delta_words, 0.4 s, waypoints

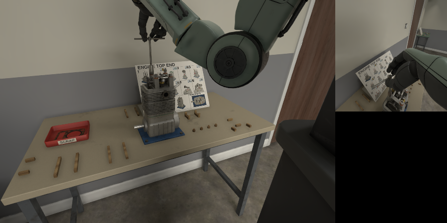R -69 32 721, -27 82 51, 79 -11 60, 22, tips 18 35 149, 30 74 150, 9 78 150, -13 49 74. Base. Camera 1218, -1 45 90, 100 1 0

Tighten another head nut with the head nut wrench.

R left 1 up 21 away 1 tipnear 5 ccw 8 tipright 4 open 1t499500500i500501500m499501500r500500498 B500500500
